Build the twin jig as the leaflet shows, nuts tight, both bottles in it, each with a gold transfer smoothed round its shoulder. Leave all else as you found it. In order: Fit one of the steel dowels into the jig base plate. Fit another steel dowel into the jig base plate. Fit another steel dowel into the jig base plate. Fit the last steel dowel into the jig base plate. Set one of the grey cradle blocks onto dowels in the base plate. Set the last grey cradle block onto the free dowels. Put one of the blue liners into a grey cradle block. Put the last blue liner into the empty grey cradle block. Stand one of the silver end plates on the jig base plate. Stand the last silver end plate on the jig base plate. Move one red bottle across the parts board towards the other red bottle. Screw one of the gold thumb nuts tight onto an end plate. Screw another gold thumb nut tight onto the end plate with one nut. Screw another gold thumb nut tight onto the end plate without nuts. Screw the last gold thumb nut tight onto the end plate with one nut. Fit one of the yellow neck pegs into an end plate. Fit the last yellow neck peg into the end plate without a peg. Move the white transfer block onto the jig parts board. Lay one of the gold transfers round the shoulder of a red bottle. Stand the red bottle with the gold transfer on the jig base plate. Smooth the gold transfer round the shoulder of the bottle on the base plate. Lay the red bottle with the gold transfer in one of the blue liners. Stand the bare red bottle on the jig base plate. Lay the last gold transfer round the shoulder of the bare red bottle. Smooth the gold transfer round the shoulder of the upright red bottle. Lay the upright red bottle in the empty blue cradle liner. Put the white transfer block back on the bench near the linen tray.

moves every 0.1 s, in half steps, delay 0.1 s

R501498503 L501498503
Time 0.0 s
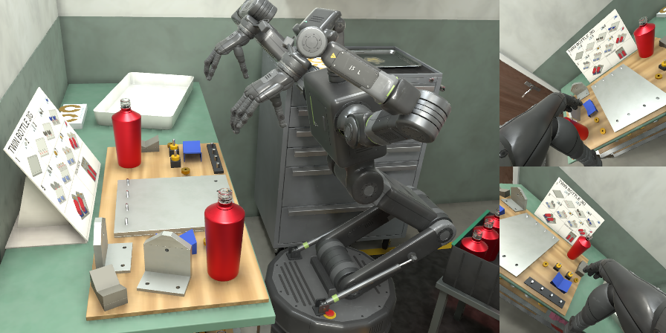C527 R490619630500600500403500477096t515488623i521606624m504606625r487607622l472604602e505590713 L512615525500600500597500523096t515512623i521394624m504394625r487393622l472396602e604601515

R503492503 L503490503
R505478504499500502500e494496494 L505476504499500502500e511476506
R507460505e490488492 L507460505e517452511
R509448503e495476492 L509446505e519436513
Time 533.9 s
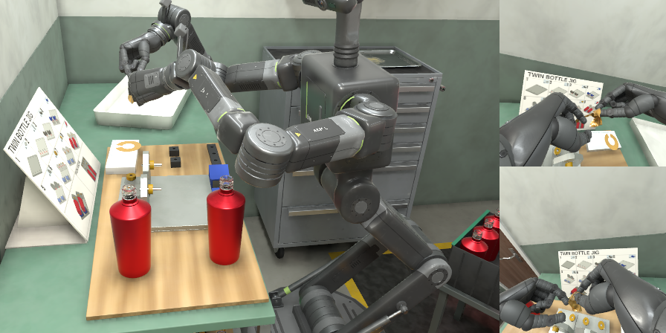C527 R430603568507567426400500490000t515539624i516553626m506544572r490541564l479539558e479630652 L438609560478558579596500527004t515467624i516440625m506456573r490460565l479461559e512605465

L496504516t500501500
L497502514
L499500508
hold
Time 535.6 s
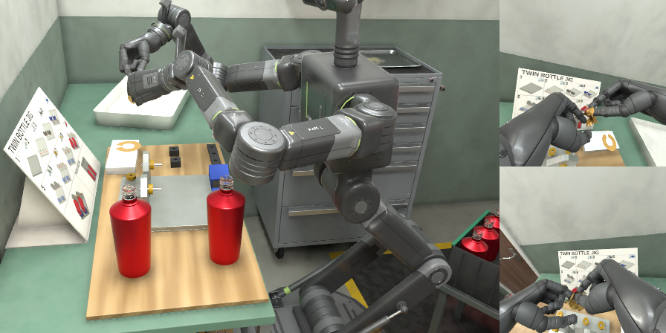C527 R430603569507567426400500490000t515539624i516553626m506544572r490541564l479539558e479630652 L436611565478558579596500527005t515468624i516439625m506456574r490460566l478461560e510606469

L501498504
L502498501
hold
hold
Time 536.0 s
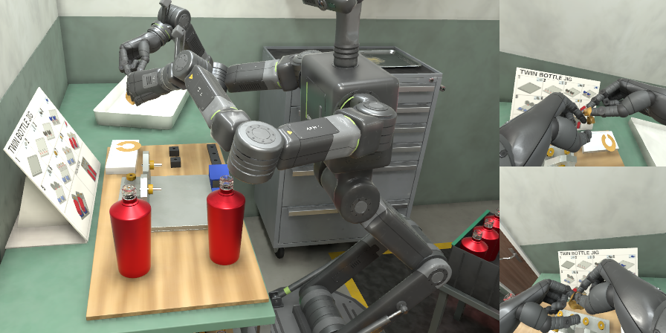C527 R430603569507567426400500490000t515539624i516553626m506544572r490541564l479539558e479630652 L436611566478558579596500527005t515468624i516439625m506456574r490460566l478461560e509606469

Lt500499500i501501500
hold
hold
Li501501500
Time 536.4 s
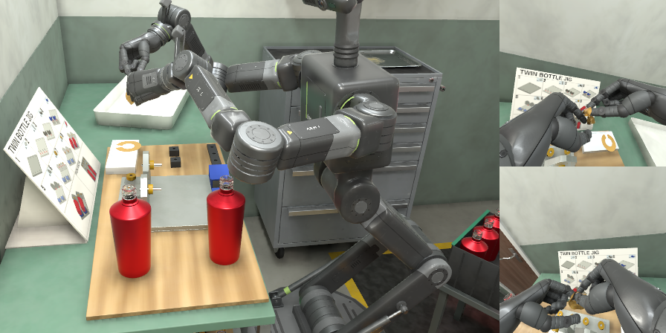C527 R430603569507567426400500490000t515539624i516553626m506544572r490541564l479539558e479630652 L436611566478558579596500527004t515467624i517440625m506456574r490460566l478461560e509606469

hold
Lt500499500
Li501501500
hold
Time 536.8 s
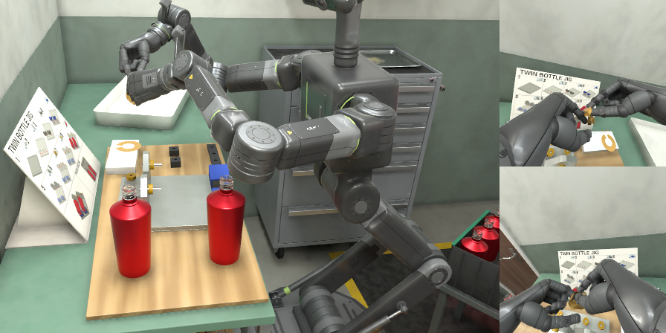C527 R430603569507567426400500490000t515539624i516553626m506544572r490541564l479539558e479630652 L436611566478558579596500527003t515467624i517440625m506456574r490460566l478461560e509606469

hold
Lt500499500
Li501501500
hold
hold
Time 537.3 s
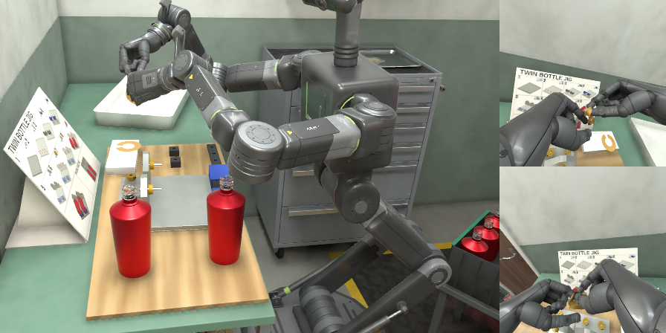C527 R430603569507567426400500490000t515539624i516553626m506544572r490541564l479539558e479630652 L436611566478558579596500527001t515465624i519442625m506456574r490460566l478461560e509606469

Lt500501500
L508496490t500502500i497497500
R503496499498500499500 L512492479498498499500
R502494501494500500500 L513484471496498499500e516482480
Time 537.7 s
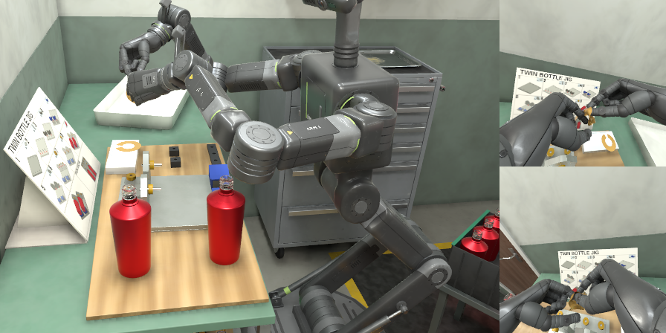C527 R430603569507567426400500490000t515539624i516553626m506544572r490541564l479539558e479630652 L436611564478558578596500527003t515467624i518440625m506456574r490460566l478461560e510606468

R500492500492500499500 L513476469492500499500t500501500i499499500
R499490502490500498500 L515466465490500498500
R499488504487498500500 L513462464492500499500
R497486503484498498500 L508464473497500501500
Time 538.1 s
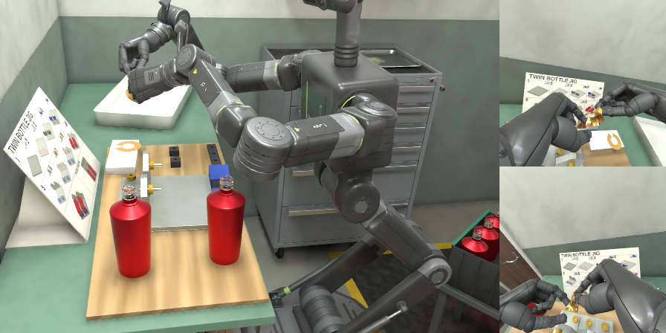C527 R430601569508562422401501490000t515539624i516553626m506544572r490541564l479539558e480632652 L439605557478563575596500528005t515467624i516439625m506456574r490460566l478461560e514600464

R496486505482498498500 L502472484504502501500
R496486505482498498500 L498474493508502503500
R496484505479500499500 L496474494509502503500
R497484503477500498500 L497474497508502503500
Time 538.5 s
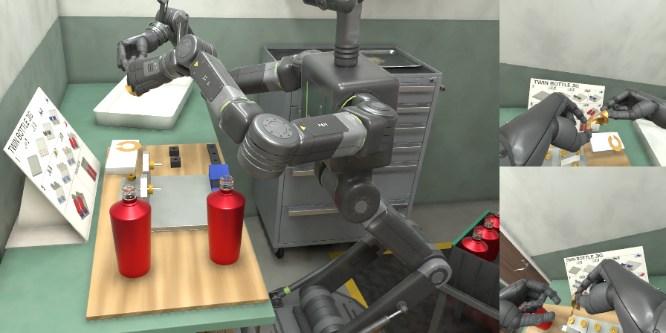C527 R428598570510551414401501489000t515539624i516553626m506544572r490541564l479539558e481636652 L439599554478560577596501527005t515468624i516439625m506456574r490460566l478461560e515600463

R496482505477498498500 L497472497508502501500
R494482504478498496500 L496470499508500503500
R494484504478498496500 L496470499508500503500
R494484504477498498500 L498472499508502503500
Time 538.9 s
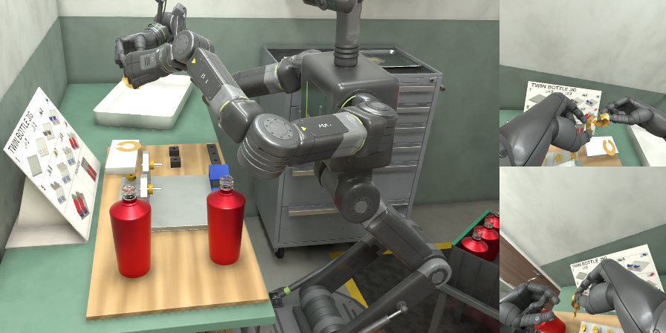C527 R427594570512536407401501487000t515539624i516553626m506544572r490541564l479539558e482640651 L437594554478555580597501526005t515468624i516439625m506456574r490460566l478461560e515599463

R497484503479498499500 L499472497508502501500
R497484501482498498500 L497474497510502502500e503496497
R497486501482500498500 L499474497512502502500
R497488503484500498500 L498478495514502503500
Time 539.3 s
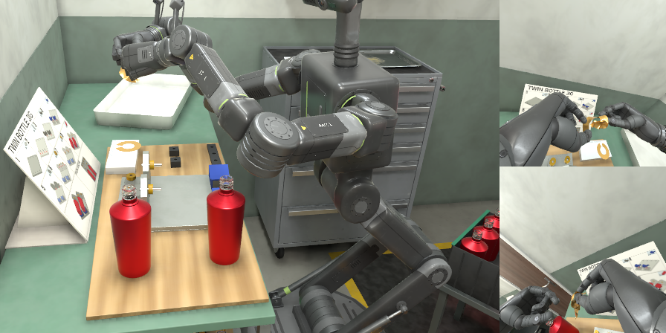C527 R426591571514521403401501486000t515539624i516553626m506544572r490541564l479539558e483643650 L436588554479550584597500525005t515468624i516439625m506456574r490460566l478461560e515599463

R499490504485498499500 L498482495516502504500
R499490502487498500500 L499486497516502504500
R500492500490500498500 L501488498514502503500
R500492500 L501490496512502502500
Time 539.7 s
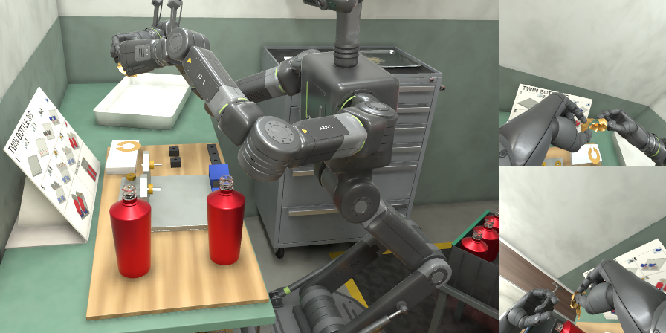C527 R425589571515511402401500485000t515539624i516553626m506544572r490541564l479539558e484646648 L435585553479540589597500523005t515468624i516439625m506456574r490460566l478461560e515602462

R502494501496500499500 L503494497510502502500
L503496499
hold
hold
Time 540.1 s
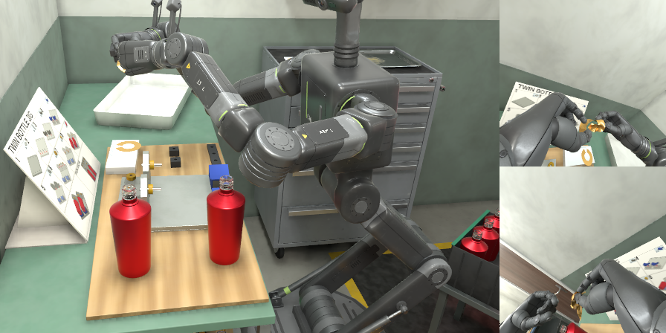C527 R425588571515509401401501485000t515539624i516553626m506544572r490541564l479539558e484646648 L435584553480535592598499522005t515468624i516439625m506456574r490460566l478461560e516603461

hold
L502498501502498494500
L502500501503494486500
L499500502506492479500
L499502504506490472500
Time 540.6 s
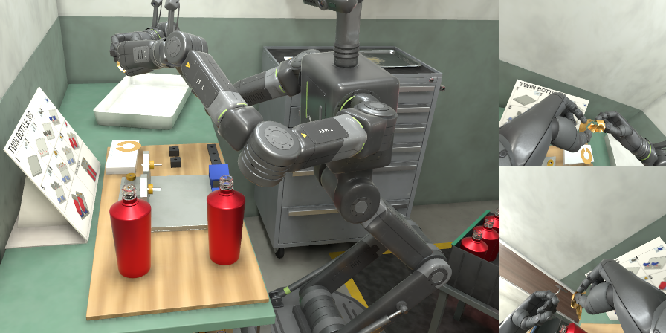C527 R425588571515509401401501485000t515539624i516553626m506544572r490541564l479539558e484646648 L435584553479535592597493525005t515468624i516439625m506456574r490460566l478461560e515602462

L499502502506488470500
L499502502507488469500
L499502502508488467500
L497502501505488468500
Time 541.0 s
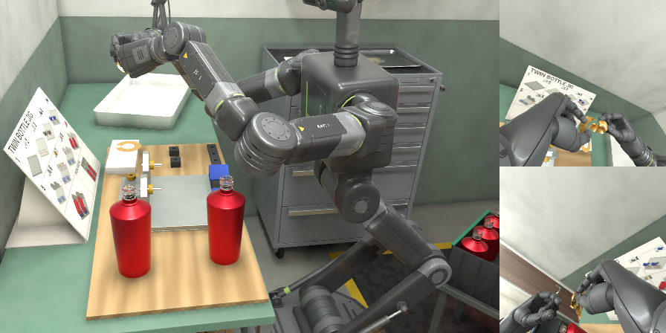C527 R425588571515509401401501485000t515539624i516553626m506544572r490541564l479539558e484646648 L434585554480534592590470531005t515468624i516439625m506456574r490460566l478461560e513598466

L497502503505488468500e491474520
L499502502507488469500
L499502502507488469500
L497502501506488466500
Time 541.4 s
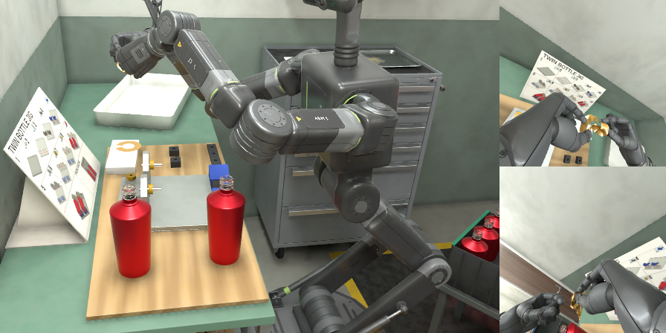C527 R425588572515509401401501485000t515539624i516553626m506544572r490541564l479539558e484646648 L433586554480534592577448537005t515468624i516439625m506456574r490460566l478461560e511594470

L497502501506488466500
L499502502507488469500
L499502502506490472500
L499500502504492476500
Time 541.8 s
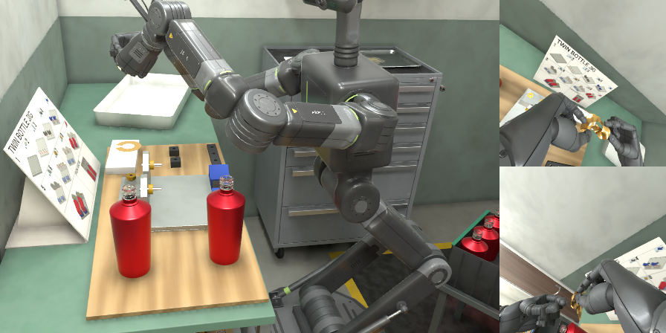C527 R424588572515509401401501485000t515539624i516553626m506544572r490541564l479539558e484646648 L432587555480535592559430540005t515468624i516439625m506456574r490460566l478461560e508591475

L500502506504494484500
L498502510503496492500
L501502509501498496500
L501500504
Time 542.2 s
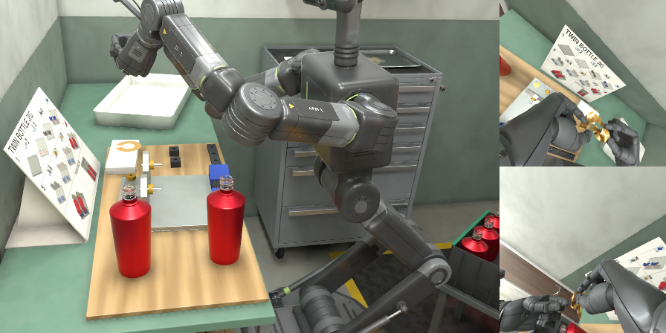C527 R425588572515509401401501485000t515539624i516553626m506544572r490541564l479539558e484646648 L432588557480535592550423540005t515468624i516439625m506456574r490460566l478461560e507590478

hold
L503498499
hold
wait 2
L502500507
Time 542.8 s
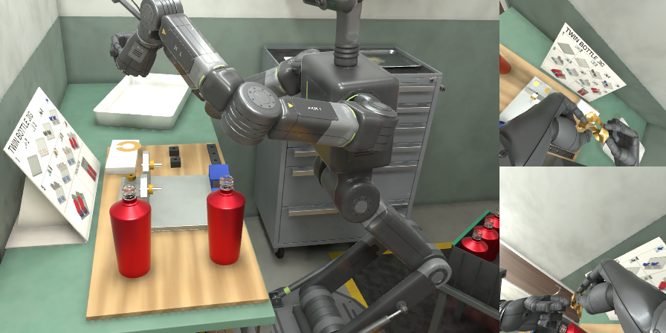C527 R425588572515509401401501485000t515539624i516553626m506544572r490541564l479539558e484646648 L431588557480535592549423540005t515468624i516439625m506456574r490460566l478461560e507590478

L499504515
L498506518
L498504516
L500504517
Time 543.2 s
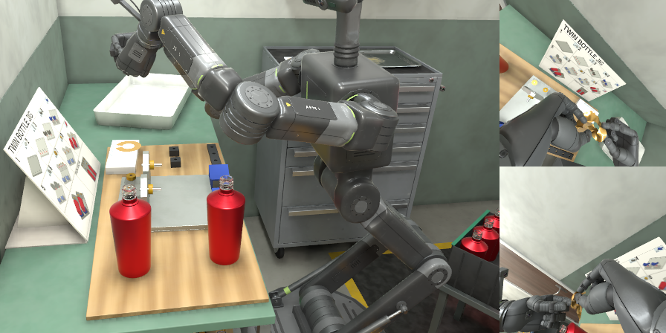C527 R424588572515509401401501485000t515539624i516553626m506544572r490541564l479539558e484646648 L431589560480535592549423540005t515468624i516439625m506456574r490460566l478461560e505590480

L501504515
L501502509
hold
L503498499
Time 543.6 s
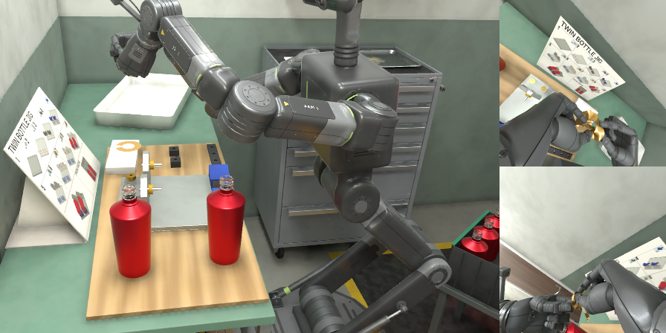C527 R425588572515509401401501485000t515539624i516553626m506544572r490541564l479539558e484646648 L430590563480535592549423540005t515468624i516439625m506456574r490460566l478461560e505590482

hold
hold
hold
hold
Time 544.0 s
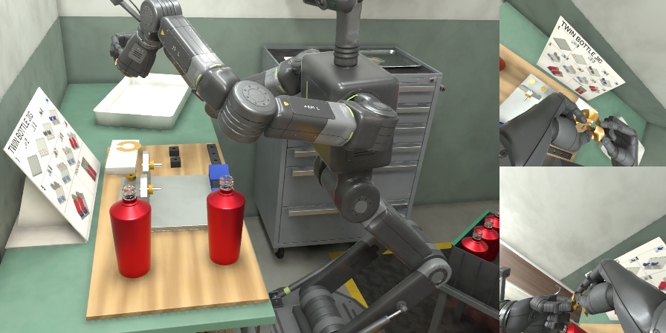C527 R425588572515509401401501485000t515539624i516553626m506544572r490541564l479539558e484646648 L430590563480535592549423540005t515468624i516439625m506456574r490460566l478461560e505590482

hold
hold
hold
hold
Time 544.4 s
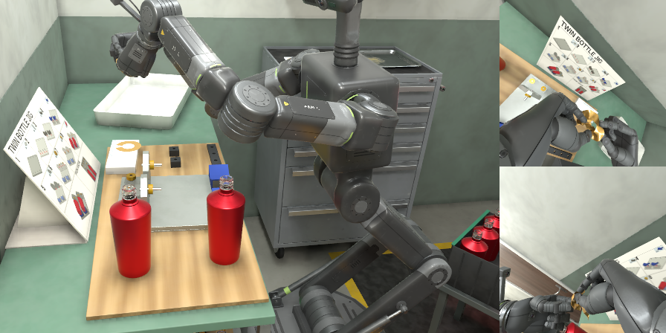C527 R425588572515509401401501485000t515539624i516553626m506544572r490541564l479539558e484646648 L430590563480535592549423540005t515468624i516439625m506456574r490460566l478461560e505590482

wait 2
Lt500496500i500503500
hold
Lt500496500i500504500
Lt500499500i500501500
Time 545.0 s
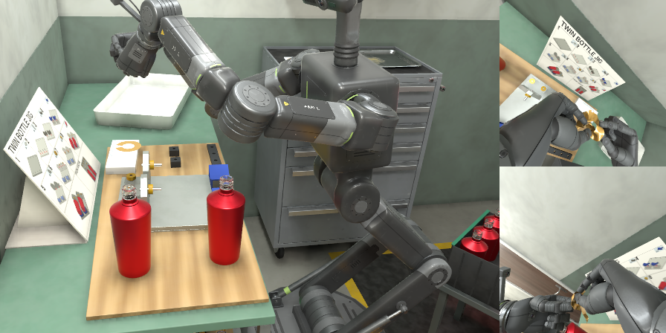C527 R425588572515509401401501485000t515539624i516553626m506544572r490541564l479539558e484646648 L430590563480535592549423540000t515464624i516442625m506456574r490460566l478461560e505590482

Lt500498500i500502500m500500498r500500499l501500499
Lt499500500i500501500m500501500r500500501l501500500
Lt500498499i500502499m500500499r500500499l500500499
Lt500499500i500501500m500500501r500500501l500500501
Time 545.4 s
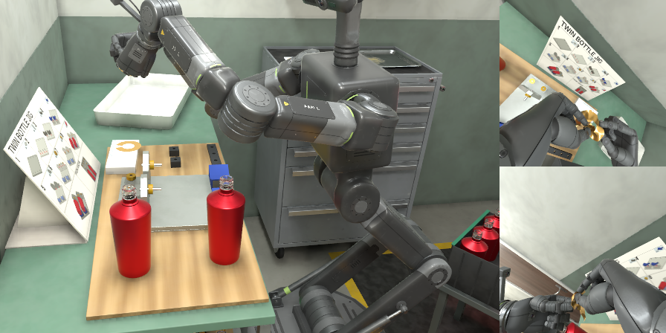C527 R425588572515509401401501485000t515539624i516553626m506544572r490541564l479539558e484646648 L430590563480535592549423540000t515463624i516444625m506457574r490460566l479461559e505590482

Lt500498500i500501500r500500499l500500499
Lm500500499r500500499
Li500501500m500500497r500500498l500500498
Lt500499500i500501500r500499498
Li500501500
